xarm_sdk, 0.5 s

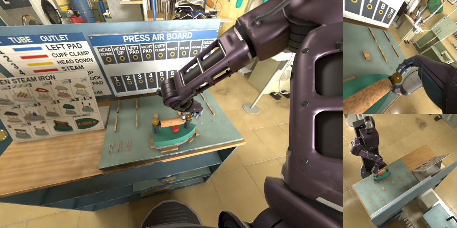R 441 -115 159, 0 0 -100, 56 -83 0, 34, tips 12 16 104, 20 62 105, 6 63 105, -8 34 55, -18 33 50. Base. Head -6 47. Camera 130 -10 519, 68 -7 -73, -10 -99 0
arm.set_servo_cartesian([440.7, -115.4, 158.5, 179.9, 0.0, 34.2])
arm.set_gripper_position(362)
arm.move_thumb(11.6, 15.6, 104.3)
arm.move_index(20.4, 62.3, 105.2)
arm.move_middle(5.6, 62.9, 105.3)
arm.move_ring(-8.4, 34.4, 54.5)
arm.move_little(-18.1, 32.8, 49.5)
base.move(0.0, 0.0, 0.0)
head.move(-6.0, 47.1)

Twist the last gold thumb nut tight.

arm.set_servo_cartesian([438.2, -115.4, 193.1, 180.0, 0.0, 38.2])
arm.set_gripper_position(351)
arm.move_thumb(13.5, 16.7, 104.3)
arm.move_index(20.6, 62.6, 105.2)
arm.move_middle(5.6, 62.7, 105.2)
arm.move_ring(-8.4, 33.5, 55.2)
arm.move_little(-17.9, 32.9, 50.2)
base.move(0.0, 0.1, 0.0)
